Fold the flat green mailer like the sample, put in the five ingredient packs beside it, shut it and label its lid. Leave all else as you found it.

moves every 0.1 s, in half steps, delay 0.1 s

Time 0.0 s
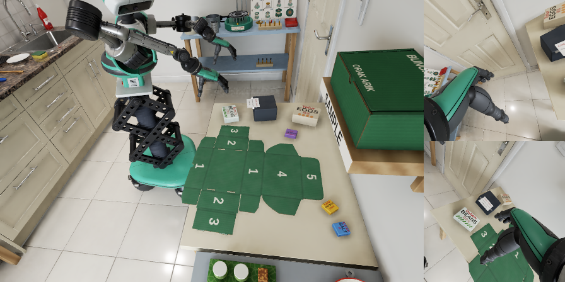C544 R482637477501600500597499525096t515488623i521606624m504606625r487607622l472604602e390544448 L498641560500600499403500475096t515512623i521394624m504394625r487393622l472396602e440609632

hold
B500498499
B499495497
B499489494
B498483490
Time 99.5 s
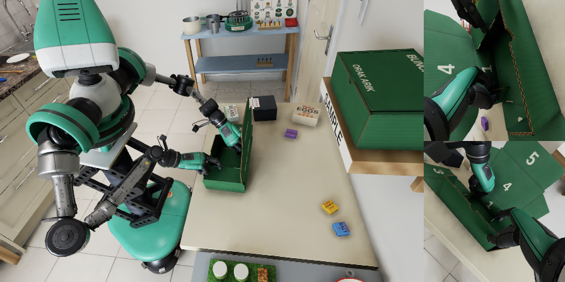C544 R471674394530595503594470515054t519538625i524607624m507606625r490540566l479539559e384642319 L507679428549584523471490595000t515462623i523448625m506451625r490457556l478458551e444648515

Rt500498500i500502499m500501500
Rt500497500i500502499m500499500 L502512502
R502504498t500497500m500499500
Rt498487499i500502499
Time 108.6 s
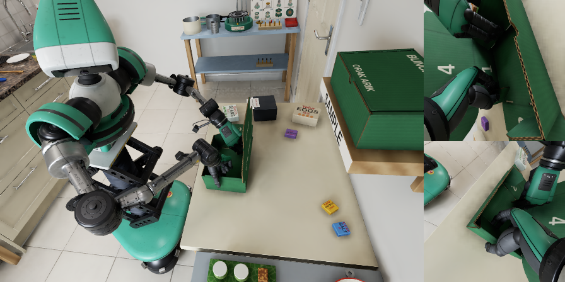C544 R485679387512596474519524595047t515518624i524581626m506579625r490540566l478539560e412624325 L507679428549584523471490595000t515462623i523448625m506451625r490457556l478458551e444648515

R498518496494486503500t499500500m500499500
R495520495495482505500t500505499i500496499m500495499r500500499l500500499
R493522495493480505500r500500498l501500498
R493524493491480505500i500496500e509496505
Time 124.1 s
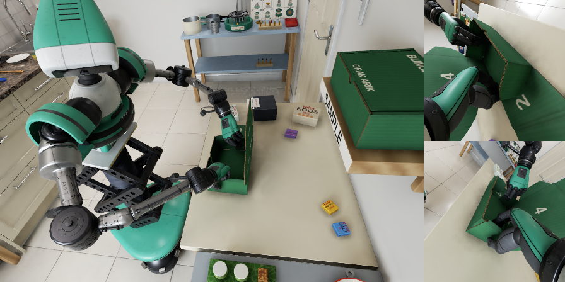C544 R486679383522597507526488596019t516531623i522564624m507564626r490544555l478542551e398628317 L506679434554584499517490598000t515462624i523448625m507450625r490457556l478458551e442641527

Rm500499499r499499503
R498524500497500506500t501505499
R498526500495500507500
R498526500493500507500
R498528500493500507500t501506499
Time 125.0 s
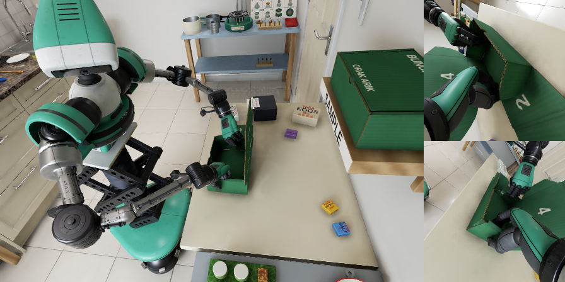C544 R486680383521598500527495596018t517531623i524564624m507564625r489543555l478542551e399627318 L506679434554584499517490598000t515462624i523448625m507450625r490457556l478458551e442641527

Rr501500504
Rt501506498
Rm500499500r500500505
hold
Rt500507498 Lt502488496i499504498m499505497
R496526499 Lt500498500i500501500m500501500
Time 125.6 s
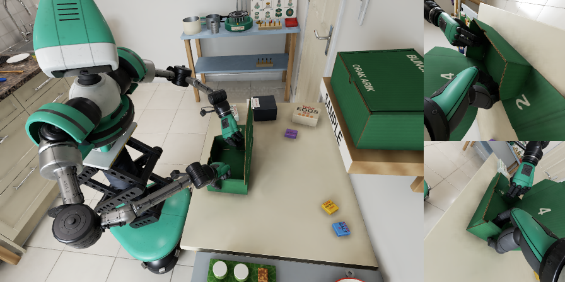C544 R486680383521598499527495596018t517531623i524564624m506564625r490543555l478542551e400627318 L506679434554584499517490598000t515462624i523448625m507449625r490457556l478458551e442641527

R496522499 Lt500501500i500499500m500499500
R496520500m501499500 Lt500501500i500499500m500498500
R498518500 L502500500t501501500i500498500m500498500
R498516500 L500492500t501502500i500497500m500497500
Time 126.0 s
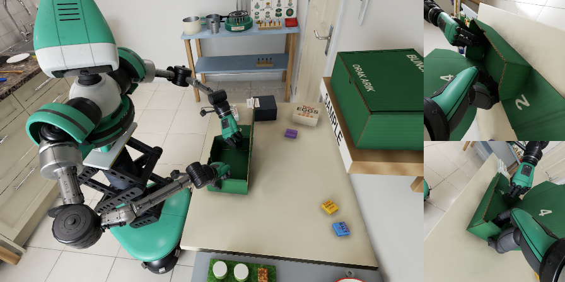C544 R486680383521598499527495596018t516532623i524564624m507565625r490543556l478542551e399627318 L506679434554584499517490598002t514465624i523447625m507448625r490457556l478458551e441641527

R498514500 L496476500t501507500i500492500m500490500r500501502l500501502
L490454503t500512500i500486501m500484500r500501503l500501503
Rt501507499r500499503 L484440504498498500500t500516500i501483501m499482500r500502507l501503504
L484442502496492502500t500518500i501482500m499482500r500501506l501501505
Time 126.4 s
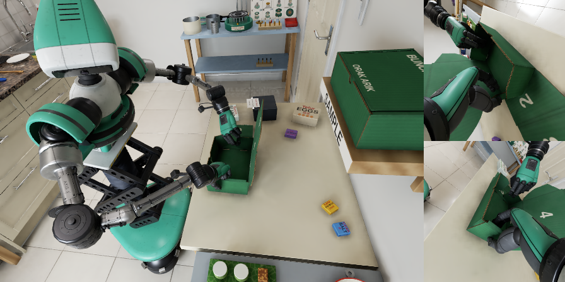C544 R486679383520598500527495596018t516532623i524564624m507565626r489544556l478542551e399627318 L504672435554584499517490598023t515474624i523436625m507435625r490459558l478459553e442640528

L486454502491484507500t500518500i501482500m499483500
Rt501507498i499500500m499498499 L490470503483474512500t500518500i500482500m500483500r500500503l500500503
R498514500r500499502 L492486503478464515500t500518500i500482500m500483500
L494494503474458517500t500517499i500483500m500483500r500500502l500500502
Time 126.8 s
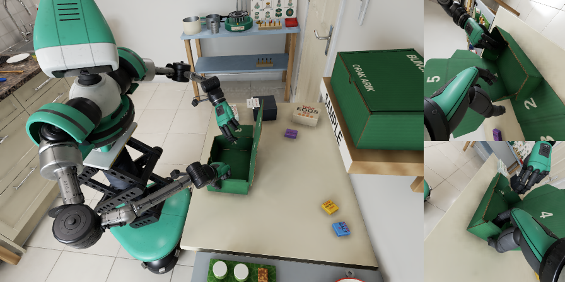C544 R486679383520598500527495596018t516532623i523565624m506565625r490543556l478542551e400627318 L501663435548588499499502600075t515499625i524409626m507409626r490460565l478461558e440638531

L496496502472456518500t500513498i500485498m500484499
L495498505472454518500
Rr501499502 L494498503474454515500m500495500
Rt501507497r501499501 L494498503476454515500i500497499
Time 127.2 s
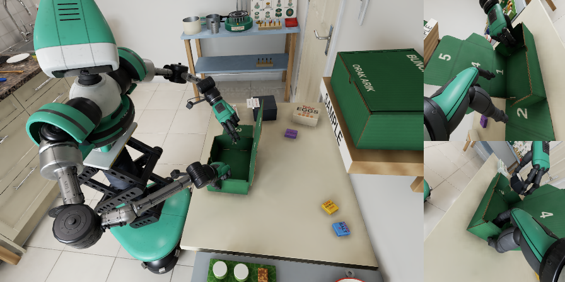C544 R486679383520598499526495596018t516532623i523565624m506565625r490543556l478542551e400627318 L499662436538592495469518593096t515512623i524398625m507394625r490459566l478461559e437640533

Rr500499501 L494498501478452517500
L492500501482452516500
L492500501486450516500
L492500501490448515500
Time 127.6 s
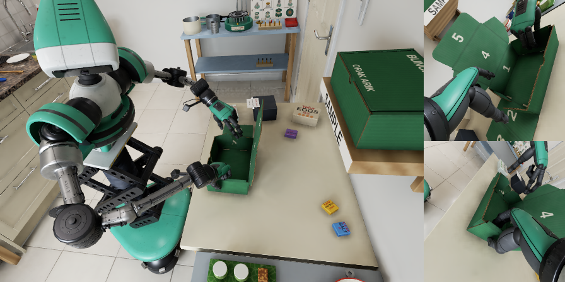C544 R486679383520598499526495596018t516531623i523565624m506564625r490543555l478542551e400627318 L497662437528596492433525569096t515512623i524396625m507393625r490459566l478461559e433647531

L492500499492448515500
Rt502508498r500500501 L492500499494448515500e515522458
Rm501498499 L492500499496448515500
L494500499498448514500
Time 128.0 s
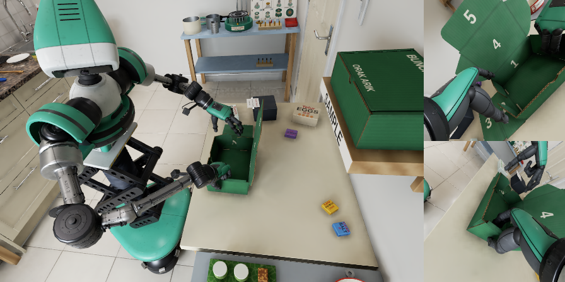C544 R486680383520598499526495596018t517531623i523565624m506564625r490543555l478542551e400627318 L495662437520598496411520541096t515512623i524396625m507393625r490459566l478461559e435651525

Rt501509498 L494502499498454514500
L496502499500464512500
L496504499501474508500
Rm499498500 L500506498500486504500
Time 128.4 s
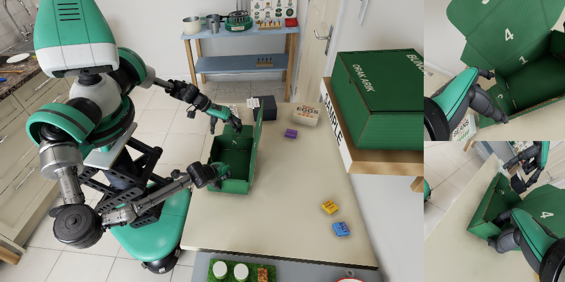C544 R486680383520598499526495596018t517532623i523565624m507564625r490543555l478542551e400627318 L493662437512599499401512512096t515512623i524396625m507393625r490459566l478461559e438655515

L500508498500494502500
L502508498
L502508498
L502508498
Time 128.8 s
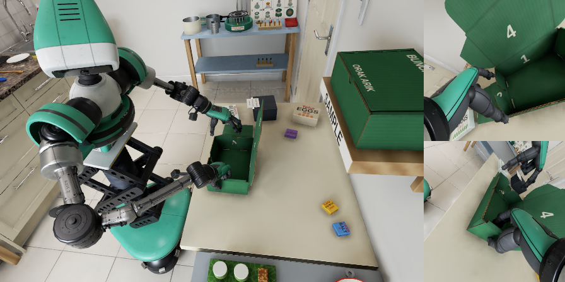C544 R486680383520598499526495596018t517532623i523565624m507564625r490543555l478542551e400627318 L493664437511599499401511507096t515512623i524396625m507393625r490459566l478461559e438656512

L502508500
L502504500
hold
Rt502509497
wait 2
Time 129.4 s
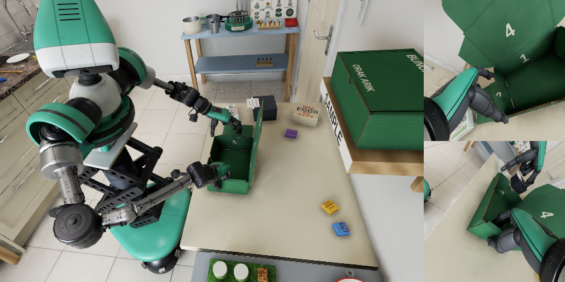C544 R486680383520598499526495596018t517532623i523565624m507564625r490543555l478542551e400627318 L493665437511599499401511507096t515512623i524396625m507393625r490459566l478461559e438656512

Rm500499499r499499502
hold
hold
hold
hold
Rm500498500r501499501
Rt501510497
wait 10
L498508498500502500500
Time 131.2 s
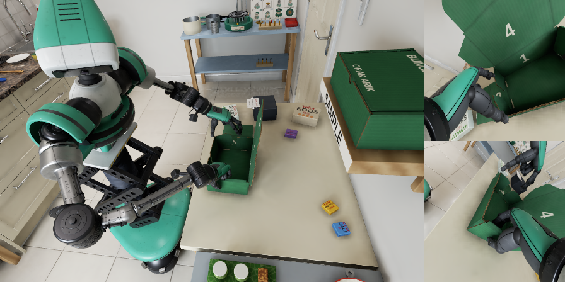C544 R486680383520598499526496596018t517532623i523565624m507564625r490543555l478542551e400627318 L493665437511599499401511507096t515512623i524396625m507393625r490459566l478461559e438656512

L496516499
L496518500500502500500
L498518500500502500500
Rr499500502 L498516500
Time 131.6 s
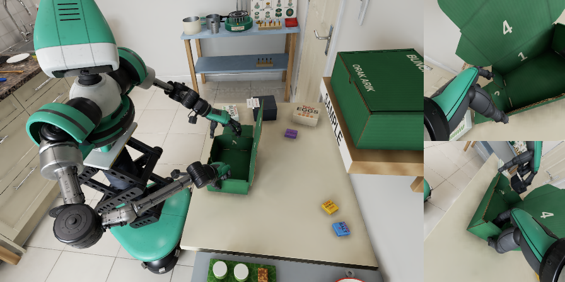C544 R486680383520598499526496596018t517532623i523565624m507564625r490543555l478542551e400627318 L492668436511599499401511509096t515512623i524396625m507393625r490459566l478461559e436657513

L500516500
L502516500
Rt502510497 L502514500
Rr500499501 L500510500
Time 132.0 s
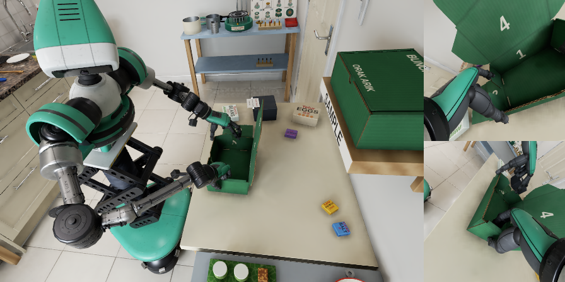C544 R486679383520598499526495596018t516532623i523565624m507565625r489544556l478542551e400627318 L492671436511599499401511509096t515513623i524396625m507393625r490459566l478461559e435657514

hold
Rr501499501
hold
Lm500501500
hold
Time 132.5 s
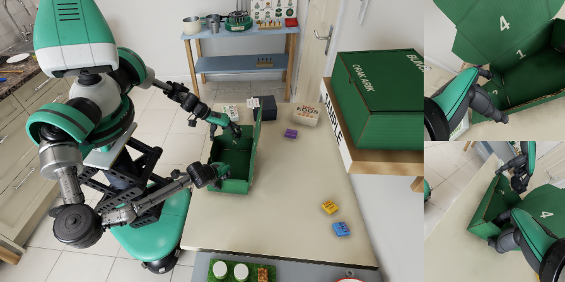C544 R486680383520598499526495596018t517532623i523565624m507564625r490543555l478542551e400627318 L492671436512599499401512509096t515513623i524396625m507393625r490459566l478461559e435658514

Lm499501501
hold
hold
Lm500500501
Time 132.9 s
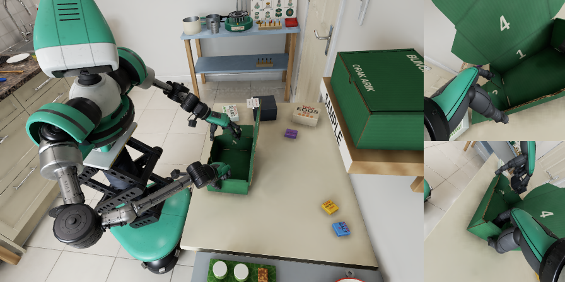C544 R486680383520598499526495596018t517532623i523565624m507564625r490543555l478542551e400627318 L492671436512599499401512509096t515513623i524396625m505394625r490459566l478461559e435658514

Lm501500501
Rr500498501
hold
hold
Lm500499500
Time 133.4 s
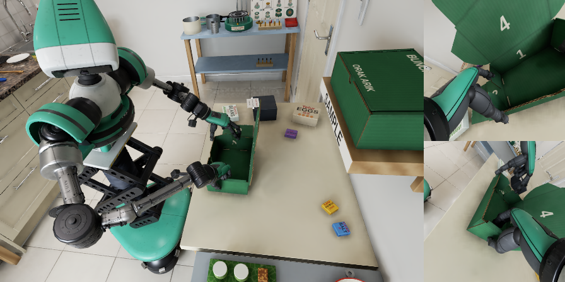C544 R486679383520598499526496596018t517532623i523565624m507564625r490543555l478542551e400627318 L492671436512599499401512509096t515513623i524396625m506394625r490459566l478461559e435658514

hold
Rm500498499
Rr499499501 Lm501498500
hold
Rr500500501
hold
L504506500
Lm500498500
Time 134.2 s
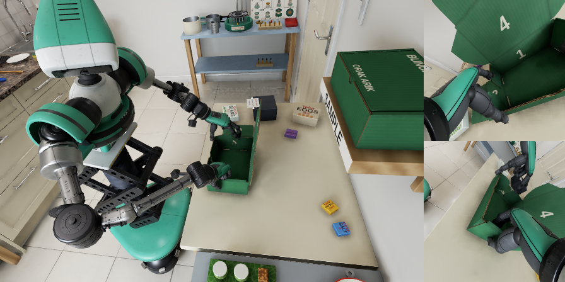C544 R486680383520598499526496596018t517532623i523565624m507564625r489543555l478542551e400627318 L492671436512599499401512509096t515513623i524396625m507394625r490459566l478461559e435658514

Lt500491502i500505501m500505500
L504508500i500505501
Lt500495501i500503500m500506500
L504506500i500498499m500506501
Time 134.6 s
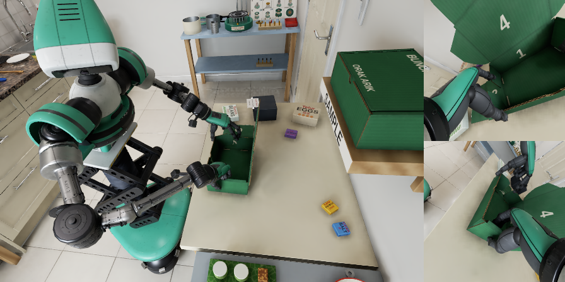C544 R486680383520598499526495596018t517532623i523565624m507564625r490543555l478542551e400627318 L492671437512599499401512509092t514508624i523404627m507397625r490459566l478461559e435658514

L504506500
L504506500i501496498
Rm500498500 L504508500t501486502i500496499m500505500r500500499l501500499
Lt501473503i500503501m499510500r500500497l501500498
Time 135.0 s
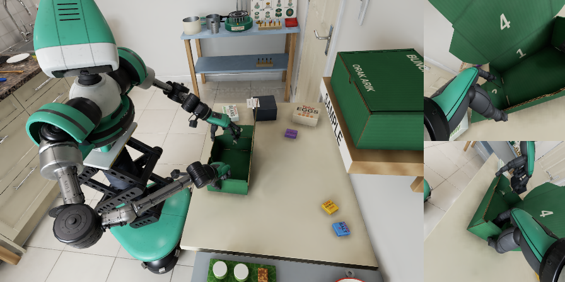C544 R486680383520598499526495596018t517532623i523565624m507564625r490543555l478542551e400627318 L492672437511599499401511509089t515508624i523405627m507403625r490459566l478461559e435658514

Rt501510497 Lt501468501i500507501m499512500l501500497
Lt500507499i501497498m500496500r500500502l500500501
Ri501499500 Lt500520498i501491497r500500502
Rm500499500 Lt501522498i501490497r500500502
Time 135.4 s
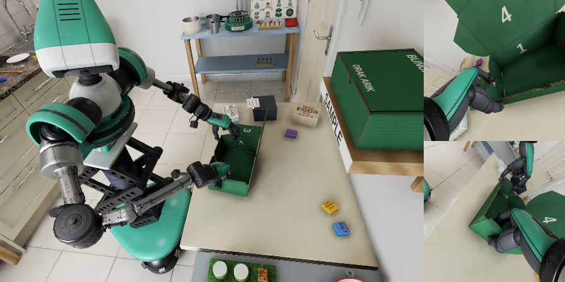C544 R486680383520598499526495596016t517534623i523565624m507564625r490543555l478542551e400627318 L493673437511599499401511509075t515497626i523408628m506405626r490460565l479461559e435658514

Rt500508498i500498499 Lt500507499i500492497
Rt500507498i500498499 Li500494498
R500500500500500500500m499499499 Li500495498
Lt500499500i501495498
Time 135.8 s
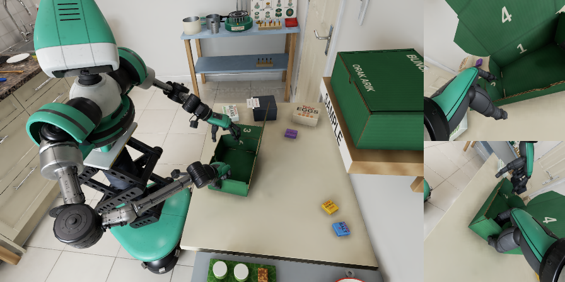C544 R486680383520598499526495596016t517534623i523565624m507564626r490543555l478542551e400627318 L493673437511599499401511509086t515505624i523405627m506403625r490460566l479461559e435658514

Rt500506498m500499499r500499501 Li501496498
Li501496498
Rt500505498 Li500496498
R500504500i499497499 Li500496498
R498508498502500504500t499505498 Li500495498
R496514499 L498500498i500495498
